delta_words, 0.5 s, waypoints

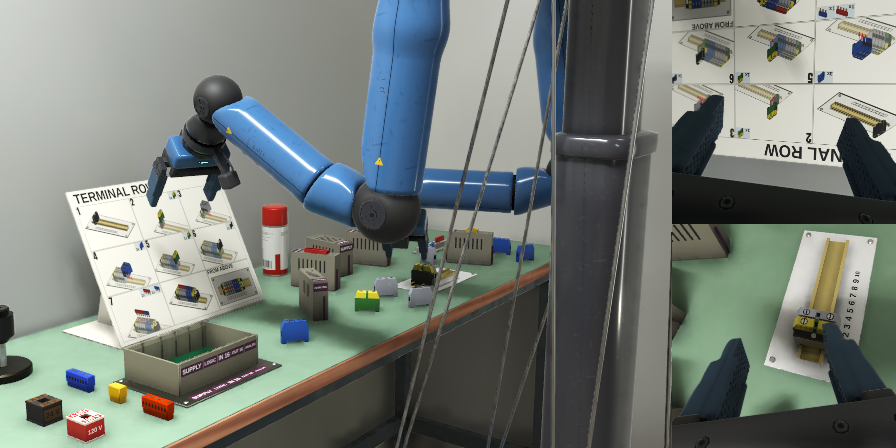R 147 406 1765, 16 70 69, 97 0 -23, 62. L -263 243 1482, -37 74 56, -83 0 -55, 94. Base. Camera 490, 0 20 98, 100 0 0

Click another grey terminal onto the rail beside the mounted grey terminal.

R left 46 down 4 near 42 ccw 21 L right 0 B500500500
